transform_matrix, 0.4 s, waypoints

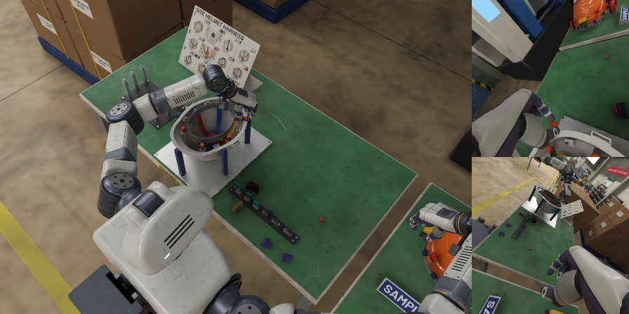R 599 -400 1093, 0 0 -100, 17 99 0, 11, tips 15 28 125, 16 65 125, 6 44 74, -10 41 66, -22 39 59. L 627 283 1010, 1 0 -100, -76 65 -1, 4, tips 15 -33 124, 16 -58 125, 7 -44 65, -10 -42 57, -22 -41 52. Base. Camera -75 -325 2113, 41 39 -83, 68 -73 0
right matrix: -0.986 0.169 -0.004 0.599 0.169 0.986 0.001 -0.400 0.004 0.001 -1.000 1.093; gripper: 0.011; thumb: 0.015 0.028 0.125; index: 0.016 0.065 0.125; middle: 0.006 0.044 0.074; ring: -0.010 0.041 0.066; little: -0.022 0.039 0.059
left matrix: -0.654 -0.756 0.005 0.627 -0.756 0.654 -0.005 0.283 0.000 -0.007 -1.000 1.010; gripper: 0.004; thumb: 0.015 -0.033 0.124; index: 0.016 -0.058 0.125; middle: 0.007 -0.044 0.065; ring: -0.010 -0.042 0.057; little: -0.022 -0.041 0.052
base: 0.000 0.000 0.000

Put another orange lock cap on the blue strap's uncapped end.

right matrix: -0.986 0.169 -0.004 0.599 0.169 0.986 0.001 -0.400 0.004 0.000 -1.000 1.094; gripper: 0.012; index: 0.015 0.066 0.125
left matrix: -0.709 -0.705 0.002 0.655 -0.705 0.709 -0.007 0.432 0.003 -0.006 -1.000 1.071; gripper: 0.000; thumb: 0.016 -0.038 0.123; index: 0.017 -0.053 0.123
